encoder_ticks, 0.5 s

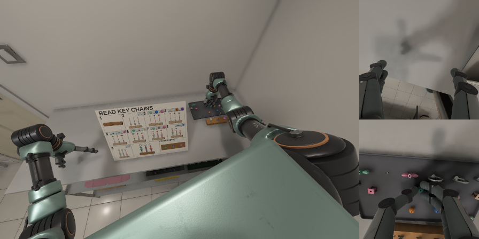R joints 38 28 50 22 -91 79, 568 -496 821, 0 0 -100, -12 -99 0, 3, tips 0 -11 146, 12 10 147, -12 9 147. L joints 23 17 90 17 -113 90, 522 340 876, 0 0 -100, 0 -100 0, 126, tips 0 75 145, 12 -74 147, -12 -74 147. Torso joints 734. Base. Camera 120 -33 1486, 52 -26 -81, -44 -90 0
2478,2368,2617,2296,1013,2952,3,0,-11,146,12,10,147,-12,9,147,2312,2241,3073,2241,760,3072,126,0,75,145,12,-74,147,-12,-74,147,734,0,0,2048

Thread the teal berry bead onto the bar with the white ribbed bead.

2477,2376,2656,2304,976,2962,0,0,-8,145,12,7,146,-12,8,146,2312,2241,3073,2241,760,3072,126,0,75,145,12,-74,147,-12,-74,147,734,0,0,2048
